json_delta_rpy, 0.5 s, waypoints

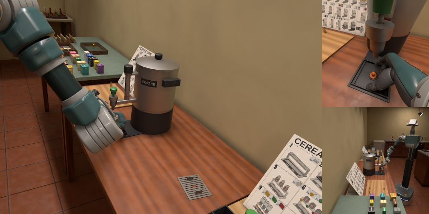R 500 -259 37, 39 34 -86, 66 -75 0, 45, tips 15 6 126, 15 88 128, 7 43 74, -10 41 65, -21 39 59. Base. Camera -438 -591 656, 89 11 -45, 18 -98 12

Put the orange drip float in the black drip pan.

{"arm": {"position": {"x": -10.8, "y": -6.0, "z": 14.5}, "rotation": {"roll": 0.4, "pitch": -0.1, "yaw": -0.5}, "grip": 0.82, "thumb": {"thumb_x": -0.1, "thumb_y": -25.9, "thumb_z": -6.0}, "index": {"index_x": 0.2, "index_y": 23.9, "index_z": -7.1}, "middle": {"middle_x": 0.0, "middle_y": 0.0, "middle_z": -0.3}, "ring": {"ring_x": 0.0, "ring_y": -0.6, "ring_z": 0.1}, "little": {"little_x": 0.4, "little_y": 0.0, "little_z": 0.9}}, "base": {"forward": -0.1, "left": -0.2, "turn_left": 0.0}}
